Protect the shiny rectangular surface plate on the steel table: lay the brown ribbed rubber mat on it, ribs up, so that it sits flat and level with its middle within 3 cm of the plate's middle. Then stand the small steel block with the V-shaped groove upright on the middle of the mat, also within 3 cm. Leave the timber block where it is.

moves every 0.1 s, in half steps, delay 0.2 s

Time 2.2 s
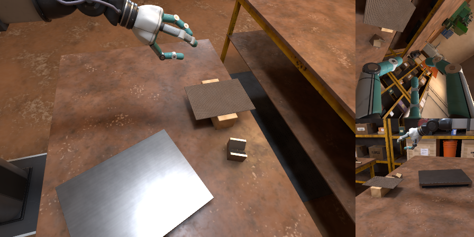C556 R505575368590542510541410514052t500462646i527516646m473516646e426549354

Rt500501501i505503501m495503501
hold
hold
Rt500501500
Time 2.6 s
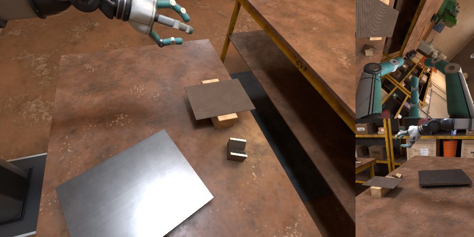C556 R504573371592538514537407505051t500465647i528516646m471516646e424549355

R500504500
R500512500e499512502
R500522500e499522502
R500530500e499532502
R500538500e499538502
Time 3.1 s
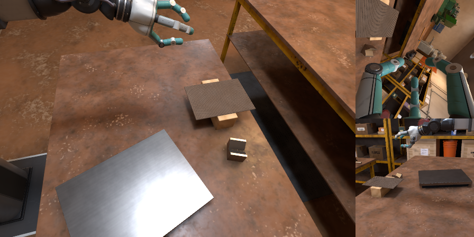C556 R504574371592538514537407506052t500466647i529517646m470517646e424551355

R500548500e502544501
R500556500e502548501
R500562500e503548502
R500558500e502548501
